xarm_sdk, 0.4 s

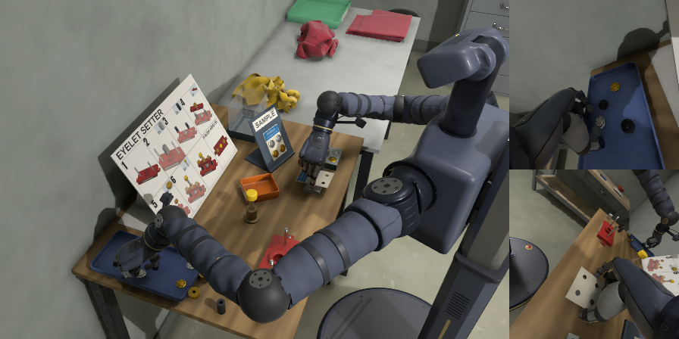R 382 14 45, 0 1 -100, -29 96 0, 46, tips 16 4 125, 15 86 125, 6 44 71, -10 41 63, -22 39 57. L 526 575 22, 0 0 -100, -69 -72 0, 16, tips 17 -25 107, 18 -69 108, 6 -43 74, -10 -40 66, -21 -39 59. Base. Camera -163 919 1004, 49 -56 -67, -75 -66 0
right.set_servo_cartesian([382.4, 13.8, 45.3, 179.7, 0.2, -163.0])
right.set_gripper_position(408)
right.move_thumb(15.5, 3.9, 124.5)
right.move_index(15.1, 86.2, 125.2)
right.move_middle(6.2, 43.7, 70.9)
right.move_ring(-9.6, 40.8, 63.1)
right.move_little(-21.6, 39.1, 57.0)
left.set_servo_cartesian([526.1, 575.4, 21.6, 179.9, -0.2, -43.9])
left.set_gripper_position(142)
left.move_thumb(16.9, -25.0, 106.6)
left.move_index(17.5, -68.7, 108.2)
left.move_middle(6.2, -43.4, 73.8)
left.move_ring(-9.6, -40.3, 65.9)
left.move_little(-21.1, -39.1, 59.2)
base.move(0.0, 0.0, 0.0)

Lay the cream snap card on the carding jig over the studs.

right.set_servo_cartesian([390.3, -8.3, 53.4, 180.4, 1.8, -178.4])
right.set_gripper_position(379)
right.move_thumb(15.5, 5.9, 124.6)
right.move_index(15.2, 83.3, 125.3)
right.move_middle(6.1, 43.7, 70.8)
right.move_ring(-9.7, 40.9, 63.1)
right.move_little(-21.3, 39.1, 57.7)
left.set_servo_cartesian([526.0, 575.1, 21.9, 179.9, -0.2, -43.9])
left.set_gripper_position(145)
left.move_thumb(17.2, -25.2, 107.1)
left.move_index(17.5, -68.3, 108.2)
left.move_middle(6.2, -43.7, 73.2)
left.move_ring(-9.6, -40.4, 65.1)
left.move_little(-20.9, -39.1, 59.3)
